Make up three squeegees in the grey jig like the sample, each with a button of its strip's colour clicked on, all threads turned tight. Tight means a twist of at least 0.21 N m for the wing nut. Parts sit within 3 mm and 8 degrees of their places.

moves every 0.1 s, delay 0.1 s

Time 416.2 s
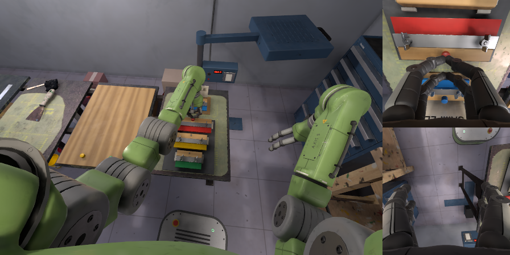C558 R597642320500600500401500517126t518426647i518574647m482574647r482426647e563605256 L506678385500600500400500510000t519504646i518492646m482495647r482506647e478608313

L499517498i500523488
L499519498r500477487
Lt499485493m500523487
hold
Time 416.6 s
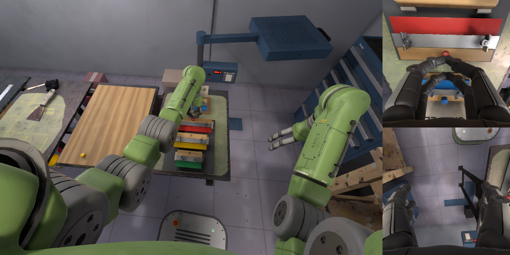C557 R597642320500600500401500517126t518426647i518574647m482574647r482426647e563605257 L506678386500600500400500510000t519503645i518493645m482495646r482505646e479608315

hold
L499507497t499488494i500519491m500519489r500481489
L496496496t499503499i500503497m500503496r500497496
L485484493t500519501i500484501m500483500r500517500e490510486
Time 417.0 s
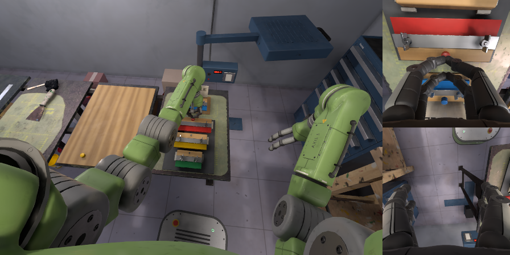C558 R597642320500600500401500517126t518426647i518574647m482574647r482426647e563605256 L506678385500600499400500510000t518504645i518493645m482495646r482505646e479607314

L471474488t500520501i500478502m500477501r500523501e483512482
L457477481t500519501i500480502e477515478
L449487477
L446495478
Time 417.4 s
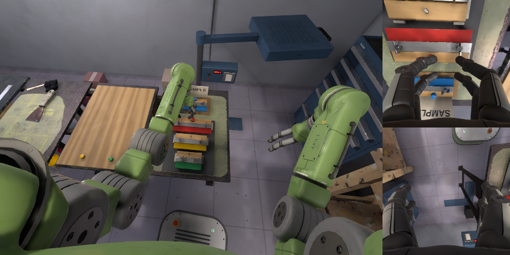C558 R597643319500600500401500517126t518426647i518574647m482574647r482426647e563606254 L492671379500600501400500510037t518526646i518474647m482474647r482526647e472614306

L445497480
L446498481
L447498480
L446497479
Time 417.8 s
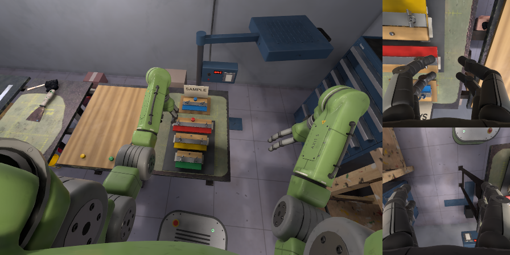C558 R597643319500600500401500517126t518426647i518574647m482574647r482426647e563606255 L471670371500600501400500510041t518529646i518471647m482472647r482528647e462619296

L446497478
L447498478
L447499479
L447499480
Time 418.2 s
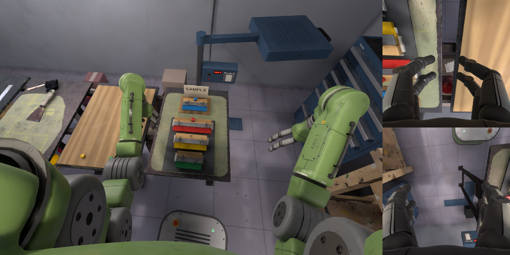C558 R597643319500600500401500517126t518426647i518574647m482574647r482426647e563606255 L449669363501600501400501510042t518529646i518471647m482472647r482529647e455622288

L447500480
L447501480
L447501479
L448502479
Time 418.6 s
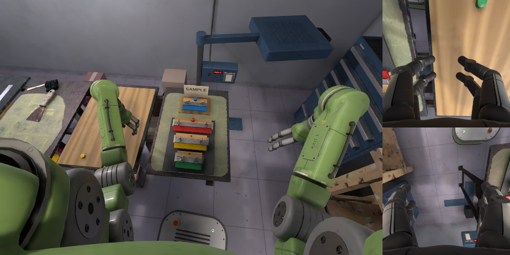C558 R597643319500600500401500517126t518426647i518574647m482574647r482426647e563606255 L426670355501600500400501510042t518529646i518471647m482472647r482529647e449623283

L448504479
L448506480e484506499
Re500500501 L447507480e482507500
L448508480
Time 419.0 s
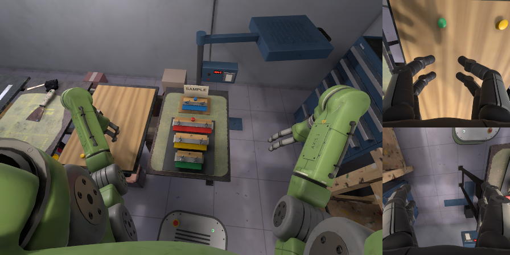C558 R597642319500600500401500517126t518426647i518574647m482574647r482426647e563605255 L405671346501600500400501510042t518529646i518471647m482472647r482529647e442624281

L449508480
L453510481
L457509483
L466507486
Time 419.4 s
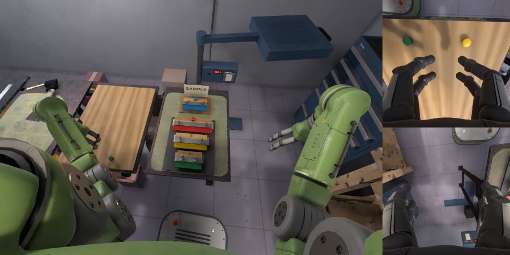C558 R597642319500600500401500517126t518426647i518574647m482574647r482426647e563605255 L384675339501600500400501510042t518529646i518471647m482472647r482529647e434625281

L475505489
L485503493
L491502496
hold
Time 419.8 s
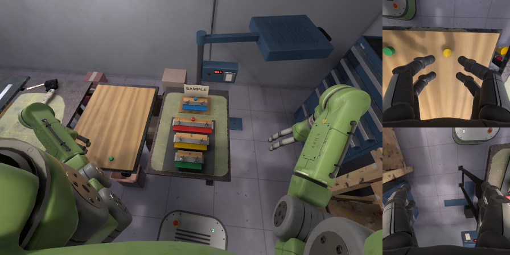C558 R597642319500600500401500517126t518426647i518574647m482574647r482426647e564605255 L374677335501600500400501510042t518529646i518471647m482472647r482529647e429625282

hold
L501499499
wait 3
L502499499
hold
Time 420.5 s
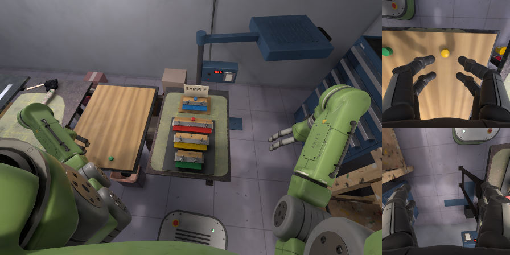C558 R597642319500600500401500517126t518426647i518574647m482574647r482426647e563605255 L373677335500600500400500510042t518529646i518471647m482472647r482529647e428625282

hold
L501499499
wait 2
L501505499t500496500i500505500m500506499r500494499
L501510499
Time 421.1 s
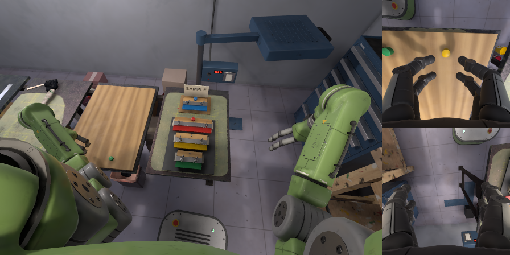C558 R597642319500600500401500517126t518426647i518574647m482574647r482426647e563605255 L374677335500600500400500510042t518529646i518471647m482472647r482529647e429625281

L501514499t500496500i500505500m500506500r500495500
L501514499t500496500i500505500m500505500r500496500
L501513499t500496500i500505500m500504500r500496500
L501510499t500496500i500505500m500505500r500495500
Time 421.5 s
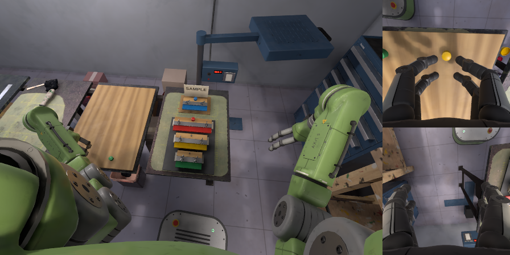C558 R597642319500600500401500517126t518426647i518574647m482574647r482426647e563605255 L374683335500600500400500510031t518524646i518477647m482478647r482523646e429627281

L501508499t500496500i500505500m500505500r500496500
L500506499t500496500i500505500m500505500r500496500
L500504499t500496500i500505500m500505500r500496500
Lt500496500i500505500m500505500r500496500
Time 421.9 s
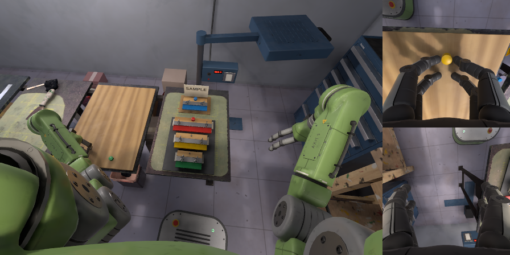C558 R597642319500600500401500517126t518426647i518574647m482574647r482426647e563605255 L374687335500600500400500510019t518518646i518483647m482484647r482517646e429628281

Lt500501500i500500499m500505500r500496500
Li500500499m500505500r500496500
Lm500505500r500496500
Li500499500m500505500r500496500
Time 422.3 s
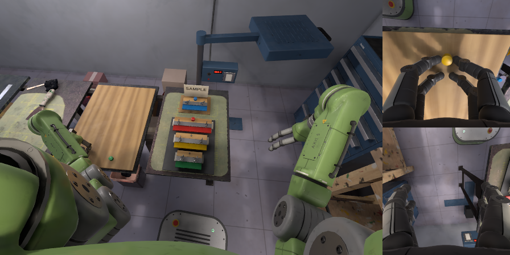C558 R597642319500600500401500517126t518426647i518574647m482574647r482426647e563605255 L374687335500600500400500510019t518518647i518484646m482490647r482513646e429628281

Lm500505500r500495500
Lr500495500
Lr500495500
Lt500497499i500504499m500505498r500496498
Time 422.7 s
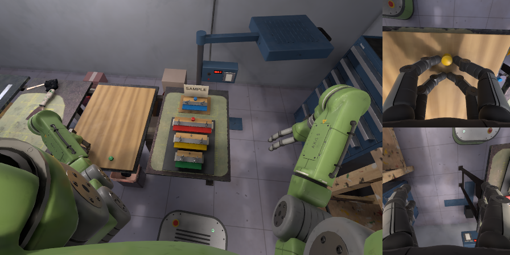C558 R597642319500600500401500517126t518426647i518574647m482574647r482426647e563605255 L374687335500600500400500510020t518519646i518483646m482494647r482508647e429628281

Lt500491497i500512496m500513494r500489494
L501498499t500487495i500519492m500520489r500482490
L501489499t500487495i500518492m500520489r500481490
L502477500t500490496i500515494m500516491r500484492
L508465501t500494498i500508497m500510495r500490495
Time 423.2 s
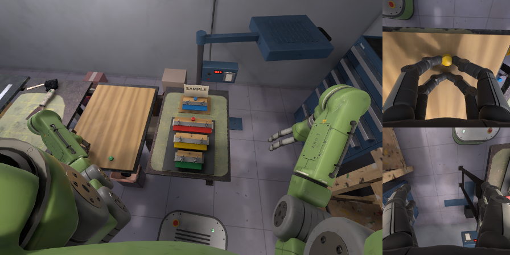C558 R597642319500600500401500517126t518426647i518574647m482574647r482426647e564605255 L374686335500600500400500510014t518516646i518486645m482496646r482506646e429627281

L519460503t500495498i500507498m500509496r500491496
L539469508t500493498i500510497m500512495r500489495
L558483513t500492497i500512495m500514493r500487494
L567492515t500490496i500515494m500516492r500485493
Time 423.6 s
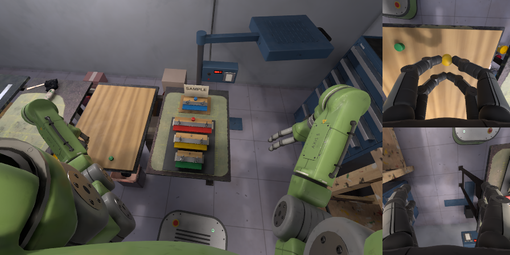C558 R597642319500600500401500517126t518426647i518574647m482574647r482426647e564605255 L382672337499600501400499510015t518516646i518485646m482495646r482507646e433624280

L569494516t500489496i500516494m500517491r500483492
L569496516t500488495i500518492m500519489r500481490e524501494
L569497515e522501496
L568497515t500487495
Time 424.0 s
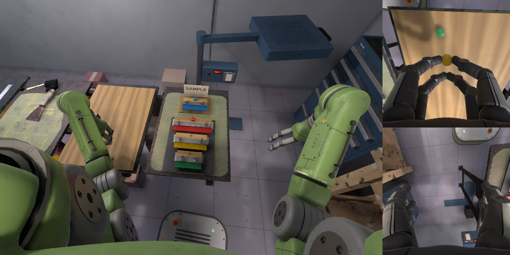C558 R597642319500600500401500517126t518426647i518574647m482574647r482426647e563605255 L409669343499600500400499510014t518516646i518486646m482496646r482507646e445625277

L568498515m500519490
L569499515
L570500515
L569502515
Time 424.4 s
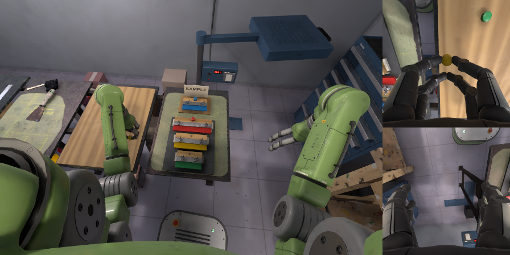C558 R597642319500600500401500517126t518426647i518574647m482574647r482426647e563605255 L437669350499600500400499510014t518516646i518486646m482496646r482507646e452624276

L569503516
L569504516
L568506515
L566507514e521498521
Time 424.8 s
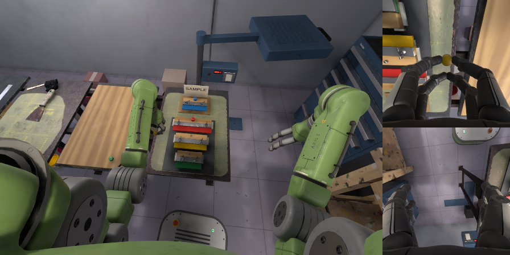C558 R597642319500600500401500517126t518426647i518574647m482574647r482426647e563605255 L465670357499600500400499510014t518516646i518486646m482496646r482507646e459622281

Re501500501 L563508514e522499522
L556508512
L547506510
L537505507
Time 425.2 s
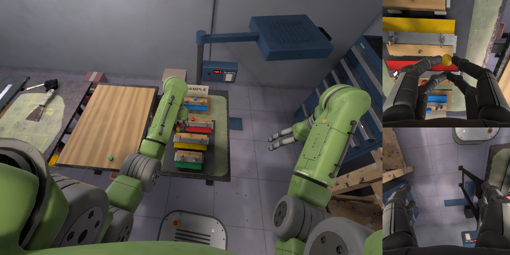C558 R597642319500600500401500517126t518426647i518574647m482574647r482426647e563605255 L491673362499600500400499510014t518516646i518486646m482496646r482507646e468620290

L527504506
L517503503
L510501501t500490496i500515494m500516492r500484492
L504500500t500494498i500509497m500510495r500490496
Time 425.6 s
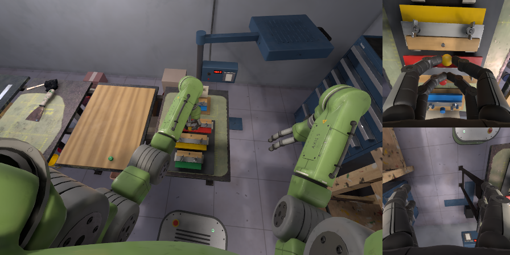C558 R597642319500600500401500517126t518426647i518574647m482574647r482426647e563605255 L503675365499600500400499510014t518516646i518486646m482496646r482507646e473618294

Lt500495498i500507498m500509496r500492496
hold
Lm500509496r500491496
hold
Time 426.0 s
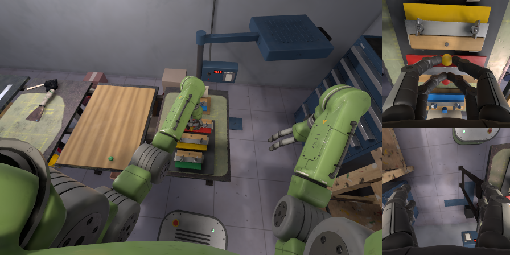C558 R597642319500600500401500517126t518426647i518574647m482574647r482426647e563605255 L504675365500600500400500510015t518516646i518485646m482496646r482507646e474618294

hold
L498499499
hold
hold
hold
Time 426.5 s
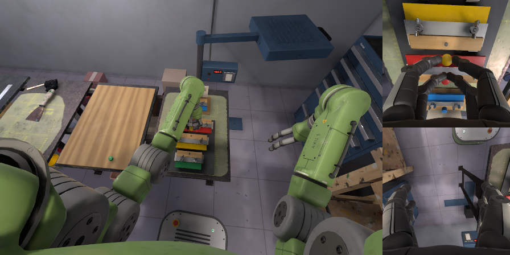C558 R597642319500600500401500517126t518426647i518574647m482574647r482426647e563605255 L504675365500600500400500510015t518516646i518485646m482496646r482507646e474618294

L499501494
L499503488
L499504486
L499504489
L500505492
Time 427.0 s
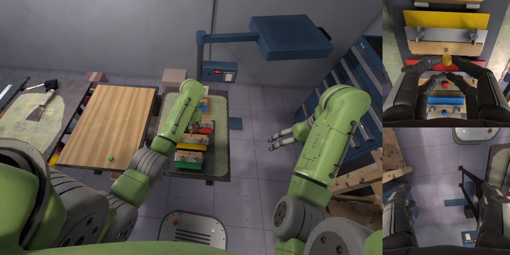C558 R597642319500600500401500517126t518426647i518574647m482574647r482426647e563605255 L504676362500600500400500510015t518516646i518485646m482496646r482507646e473620291

L500506494
L500505497
L499506498
L499506499
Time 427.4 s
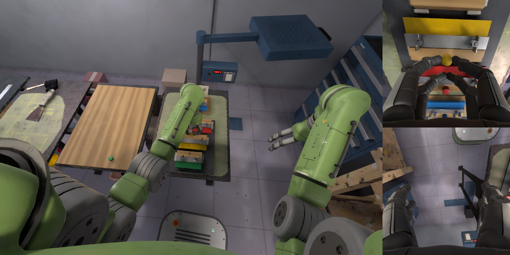C558 R597642319500600500401500517126t518426647i518574647m482574647r482426647e563605255 L504678360500600500400500510015t518516646i518485646m482496646r482507646e472621289

L499506499
L499503499
hold
hold
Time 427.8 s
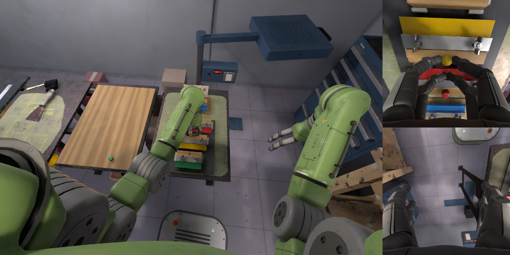C558 R597642319500600500401500517126t518426647i518574647m482574647r482426647e563605255 L504681360500600500400500510015t518516646i518485646m482496646r482507646e472622289

hold
L500501499t500497499i500504498m500505498r500495498
Lt500501500i500501500m500501500r500499500
L499501499i500499500m500499500r500501500
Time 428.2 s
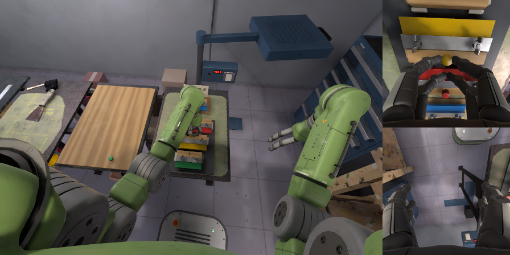C558 R597642319500600500401500517126t518426647i518574647m482574647r482426647e563605255 L504681359500600500400500510016t518516646i518485646m482496646r482507646e472622289

L499499499t500501500i500498500m500498500r500502500
L499496500t500502500i500498500r500502500
L499491500t500503500i500497500m500497500r500503500
L499489500t500505500i500495500m500490500r500510500
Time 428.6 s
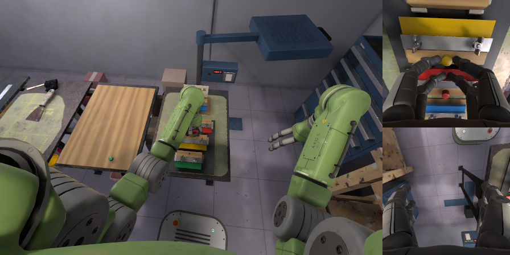C558 R597642319500600500401500517126t518426647i518574647m482574647r482426647e563605255 L504681360500600500400500510020t518519646i518483646m482494647r482510646e472622289

L499489500t500503500i500497500m500486500r500510500
L499493500t500500501r500508500
Lt500498500
hold
